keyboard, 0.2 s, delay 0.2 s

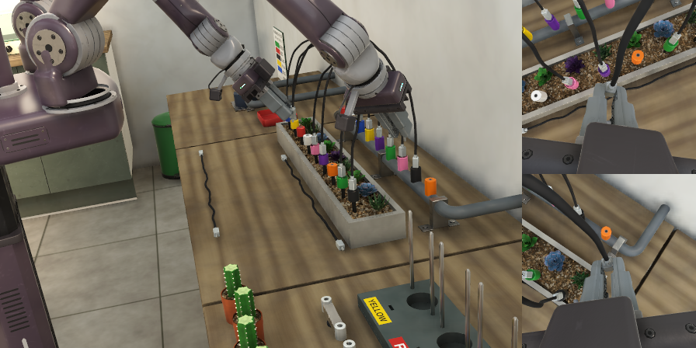R 203 368 1056, 44 80 40, 79 -15 -59, 11. L 8 384 1295, 63 78 -6, -32 19 -93, 11. Base. Camera 589, -5 37 93, 99 12 0

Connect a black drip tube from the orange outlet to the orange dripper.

R> d17 f27 w16 i4 e4 x11 L> d21 f20 s19 k4 q5 l1 x11
